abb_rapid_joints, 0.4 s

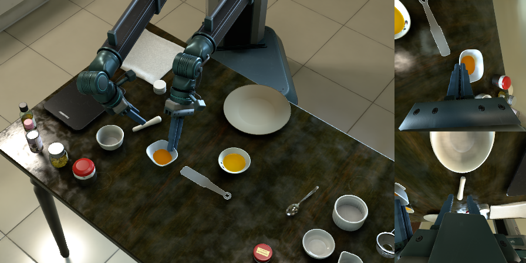R joints 26 220 236 20 -113 43, 769 -446 814, -21 45 -87, -91 -41 0, 34. L joints -33 227 237 -5 -56 -110, 901 -353 825, 51 -24 -83, 44 -75 49, 2. Torso joints 534. Camera 1956 -384 2186, -63 6 -78, 10 100 0
T_ROB_R: MoveAbsJ [26.5,220.3,235.9,19.8,-112.5,43.1], vmax, fine, tool0;
T_ROB_R: g_MoveTo 34.0;
T_ROB_L: MoveAbsJ [-32.6,226.8,236.9,-5.3,-55.9,-110.2], vmax, fine, tool0;
T_ROB_L: g_MoveTo 1.5;
Set_torso [533.8];

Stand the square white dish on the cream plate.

T_ROB_R: MoveAbsJ [27.7,212.5,228.0,20.9,-107.9,42.5], vmax, fine, tool0;
T_ROB_L: g_MoveTo 0.0;
